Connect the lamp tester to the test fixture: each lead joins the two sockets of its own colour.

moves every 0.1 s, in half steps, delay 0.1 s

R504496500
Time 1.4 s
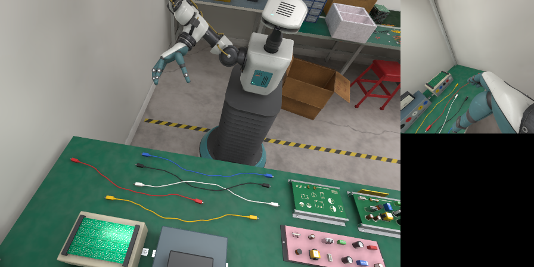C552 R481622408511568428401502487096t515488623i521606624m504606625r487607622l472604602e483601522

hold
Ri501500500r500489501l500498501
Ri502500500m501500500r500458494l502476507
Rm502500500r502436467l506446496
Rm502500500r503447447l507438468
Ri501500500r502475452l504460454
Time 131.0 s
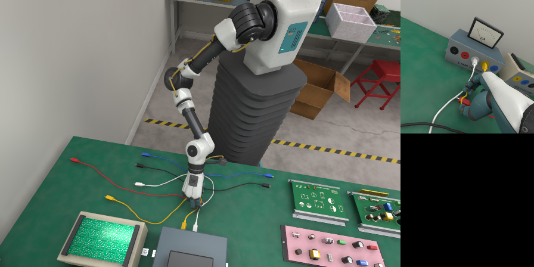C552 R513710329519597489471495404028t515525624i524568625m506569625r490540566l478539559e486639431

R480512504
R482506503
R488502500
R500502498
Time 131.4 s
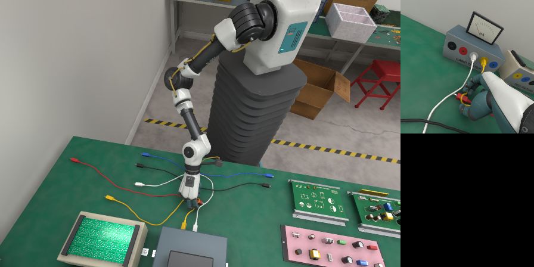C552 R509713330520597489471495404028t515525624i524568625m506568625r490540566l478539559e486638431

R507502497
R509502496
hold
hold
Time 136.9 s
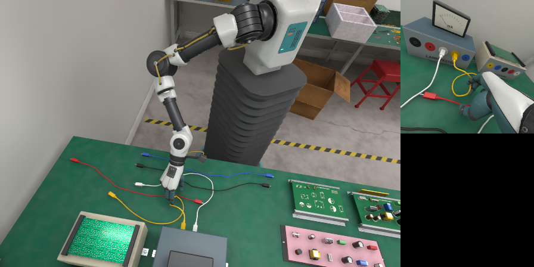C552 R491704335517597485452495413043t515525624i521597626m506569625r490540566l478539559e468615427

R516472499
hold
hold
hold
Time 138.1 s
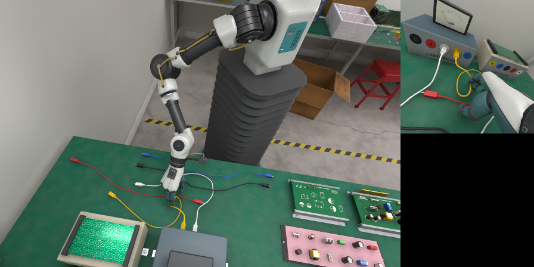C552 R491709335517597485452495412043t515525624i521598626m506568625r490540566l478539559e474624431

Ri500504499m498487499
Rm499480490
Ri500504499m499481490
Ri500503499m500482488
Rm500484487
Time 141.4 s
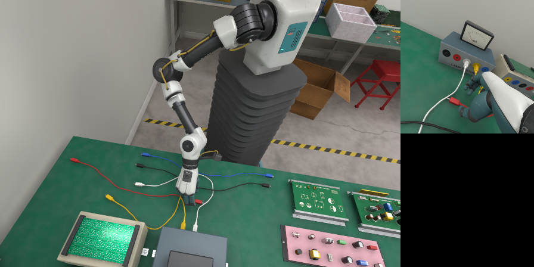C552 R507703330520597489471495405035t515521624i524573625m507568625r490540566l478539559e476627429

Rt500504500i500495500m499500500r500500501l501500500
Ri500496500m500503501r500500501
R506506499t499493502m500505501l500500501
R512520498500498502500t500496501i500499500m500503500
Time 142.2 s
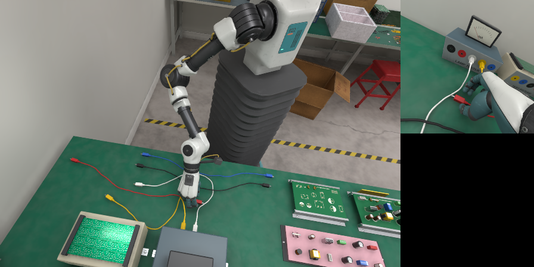C552 R509711330520597490474495404028t515526624i523569625m506569625r490540566l479539560e484637431

R504514499
hold
hold
Rt500505500i500495500m500495500
R500500500500502502500t500504500m500497500
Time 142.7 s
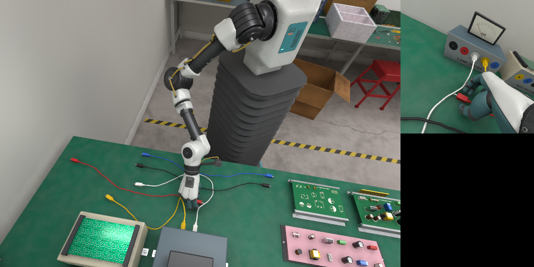C552 R509713330520597490474495404028t515526624i523568625m506568625r490540566l479539560e486638431

Rt502520495i499491498m500491497r500500498l500500499
Rt504538483i498482493m499482492r500500497l501500497
Rt506546472i497476490m499476488
Rt505537477i497479491m499481490r500500497
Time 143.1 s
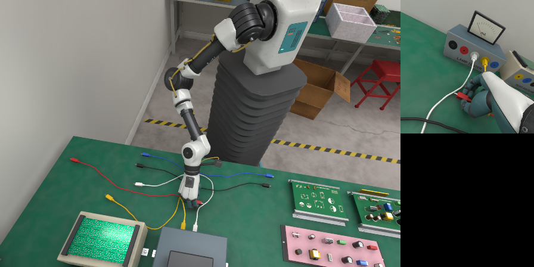C552 R509713330519598490473495404007t516539622i523562624m506560623r490540564l479539558e487639431

Rt504530484i497482493m500485493r500500497l501501497
Rt503526487i497483494m501486494
Rt503527486i498482493r500500497
R502496500i497481494m501485494r500501497l500500498
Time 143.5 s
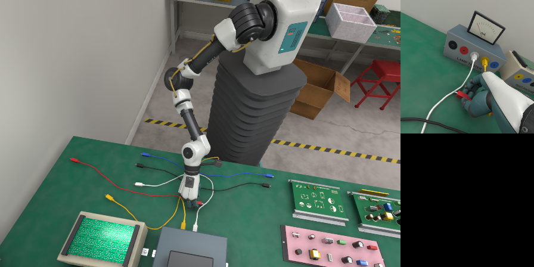C552 R509713330519598490473495404006t517540622i524562625m505559623r490540561l479540555e486639431

R502484500500504500500
R504468499500510498500t502529485i498481493m500485493r500501497l500500498
R506452497500520498500i497480492m498484492l500501498
R507448495500528500500
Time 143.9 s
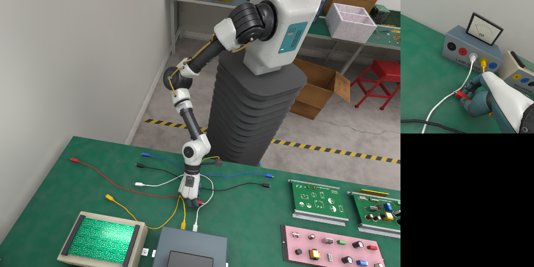C552 R509711330519598489470495405006t519540622i524562626m507559624r490541558l479540553e485637431

R511458492502534500500
R514470487502540500500t502530485r500501499l500501499
R515478483502542500500t503533483i498478491m502484492
R517480481500544500500t502531485i498480492m502485493
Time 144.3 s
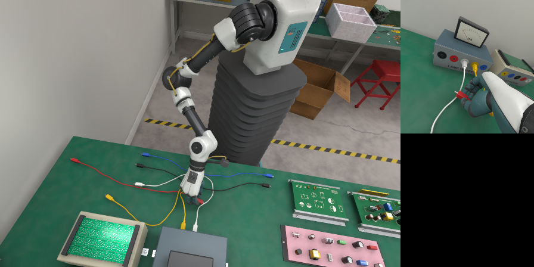C552 R511703328517597485447496415005t517539622i522562626m503557624r490541557l478541551e488640430

R517480483502544500500r499502499
R515482483502542500500t503533482i498478491m501483491
R515480483502542500500t502527487i499481493m501486493
R515482483502544500500t501525488i499482494m501487494
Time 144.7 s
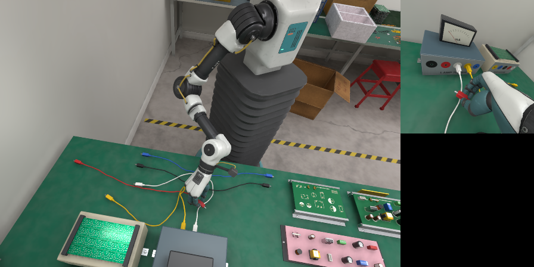C552 R513699324513597481425497434006t518539623i524562626m505558625r490543556l478542551e500649425

R517484483502544500500t500524489i497484494m499488494
R517488483500544500500t500525489i497483494m499487494
R517492483500542500500t500522491i497485495m499488495
R515494483502544500500t499517494i497488496m500491496
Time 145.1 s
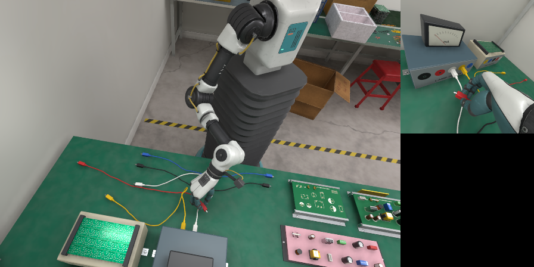C552 R515697321507597479409498459006t518538623i525561626m505558625r489543556l478542551e514654418

R515496483502542500500t499516494m500492496
R515496483502544500500t499515495i498490497m500493497
R515498483502544500500t499513495i499491497m500494497
R515496483500544500500t499513496
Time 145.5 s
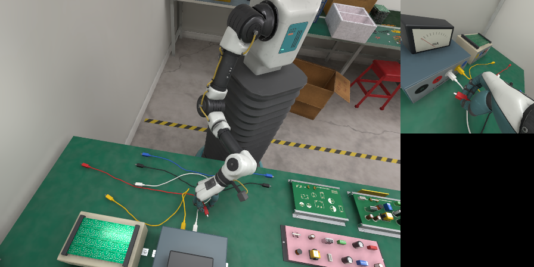C552 R518697317502598479401499487007t517537624i524560626m506558625r489543556l478542551e525655408

R515498483500542500500t499512496
R515498481502542500500
R511504470502540500500i498493498
R505508460502536500500m500494498
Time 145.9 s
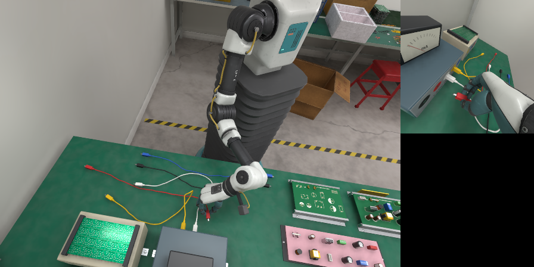C552 R520697313496598480401499515008t516536624i524559625m506558625r489543556l478542551e535653397

R501510461500526500500
R498508468500520498500
R499504482t500511497
R499498494500504500500t500510497i499494498m500494497
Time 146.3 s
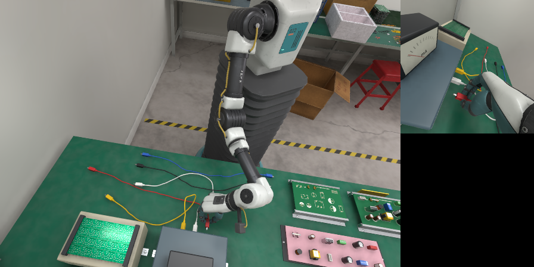C552 R520699306493598481405500531008t516536624i524560626m506559626r489543556l478542551e539648388

hold
Rt500509497i499495498m500495497
Rt500508497m499496498
Rr500500501
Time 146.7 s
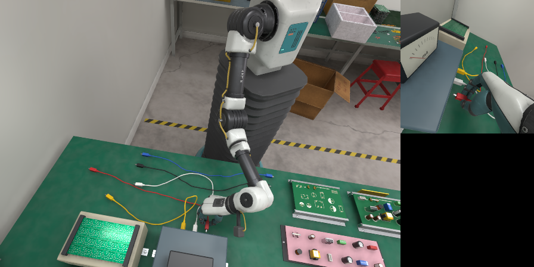C552 R520699305493598481406500533008t516536624i524559625m507558625r489543556l478542551e540647386

Rt500511497m499495498
R501496504t501516495i499492498m500492497
Rt502520493i499490497m500490496
Rr500500499
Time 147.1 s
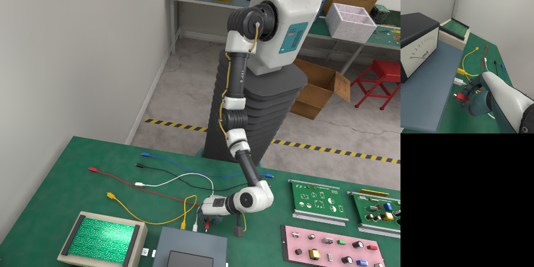C552 R520699306493598481406500533008t516536624i524560626m506558625r490543557l478542551e540648387

Rt501516494i498491497m500491496
Rt500514495i498492497m500493497
Rt500511497i498494498m499494498
R500496498504496499500t500509497m499495498
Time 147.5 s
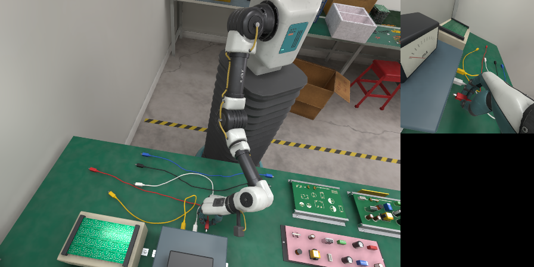C552 R520699306493598481406500533008t516536624i524559626m507558626r490543556l478542551e540648387

R497496493512490498500i499495498
R495496485516490497500t500508498m500496498
R499496482i500496499r500500501l500500501
R501496482504502499500t500509498i499495499
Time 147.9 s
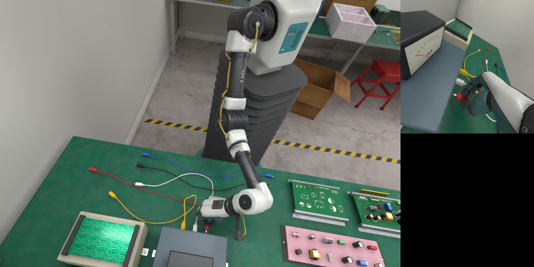C552 R519700304495599488404499528008t516535625i524559625m506558626r490543556l478542551e540645382

R501496484500506500500t500510497
R502494487500508500500t500509497
Rt502507498i499496498
Rt503505498m500495498r500499501l501499501
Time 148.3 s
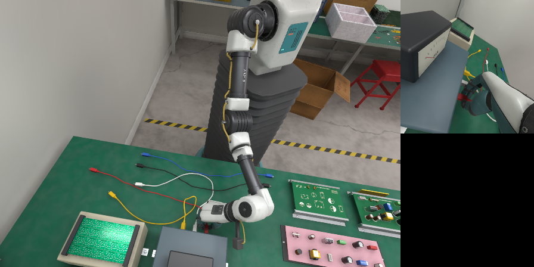C552 R519700302495599490405499531008t514536624i524559626m506560626r490543557l478542552e542642378

hold
Rt503508497i499494498m500493497
R503494493t504514496i499492498m500491496
R504494487498506500500t505523492i498488496m499487494
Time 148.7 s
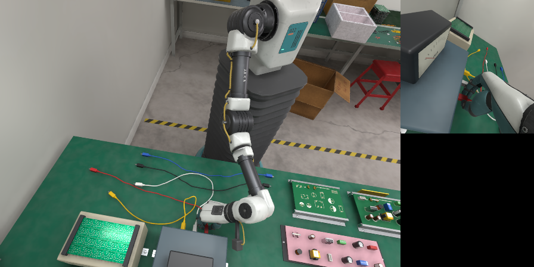C552 R519700302495599490405499532008t514536624i523559625m506559626r490542558l478541552e542642378

R505492481498512500500t506528488i498485494m499484492r500500499l500501499
R503492475500514500500t506526489i498486495m499485493r500501498
R503490475500512500500t504521492i498488496m501488495
R503490475498512500500t504518493i498490496m501489495
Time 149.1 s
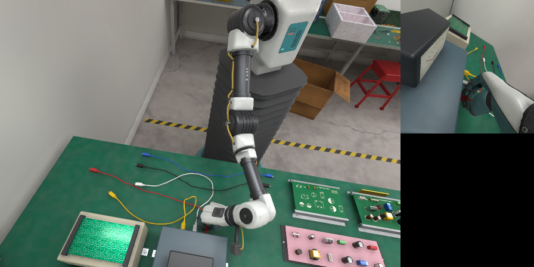C552 R519700300494600492408498539006t512538624i524559625m504560626r490543557l478542552e545638374

R506488478496510501500t505514495i498492497m501489495
R506488480496508501500t505510497i498493498m501490496l500500499
R507488482t506507498i498494498
R506490491496494499500
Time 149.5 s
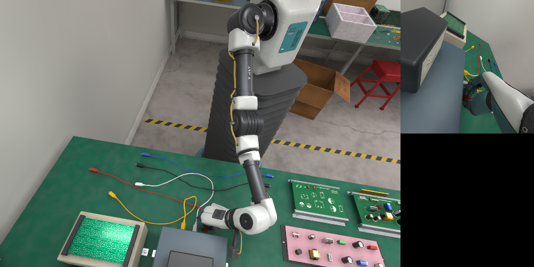C552 R519700300493600494411497545007t510540623i524560626m505564627r490543556l478542551e547632369

R504492499494486499500
R502492500494486499500t505508498
Rt504510497i499491497
Rt503511496
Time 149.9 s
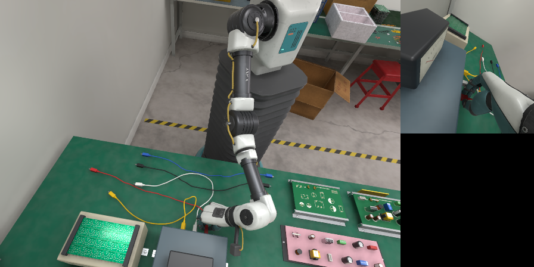C552 R519700301494600492408498539008t513538624i524560626m506562627r490543556l478542551e545638374

Rm500491496
Rt502509497i498493498m500491497
R504494491496502501500
R505494485494508501500t502511496i498492497
R505496481494510501500
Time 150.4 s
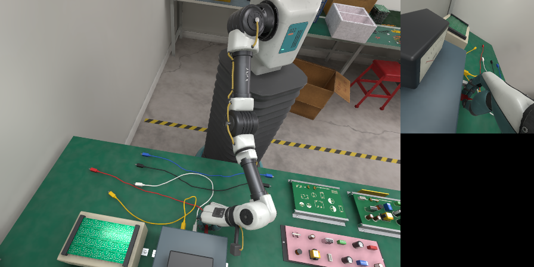C552 R519700300494599492409498541008t512539623i524560626m506563627r490543556l478542551e545637373

R504494479492510500500
R504494479492508500500m500489496
R506494478492506500500t505513496i498490497m500486494
R506496480492506500500t506515495i498489497m500485494
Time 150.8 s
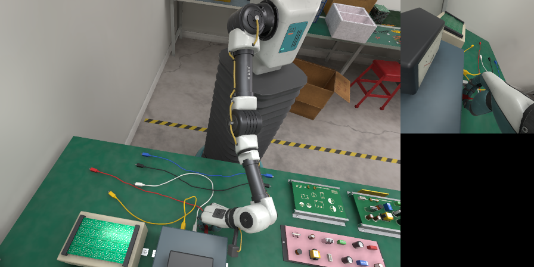C552 R519700300493599490412498548007t510540623i524560626m505564627r490543556l478542551e547633370

R506496480492504500500t507516494i498488496m500484493
R506494480492504500500t506514494i498489496
R507494480494502499500t506512496i498490497m501485494
R507492480496500499500t506510497i498491497m501486495
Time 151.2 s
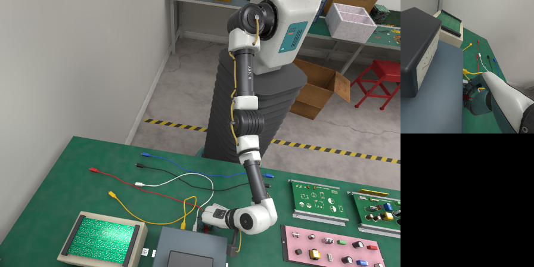C552 R519701300492599489414499551006t510541622i525560626m505565627r490543556l478542551e547633369

R507490480500498498500
R505488481502496500500
R505486481504494499500t506509497
R505484481504494499500t506507498i498492497m501486495
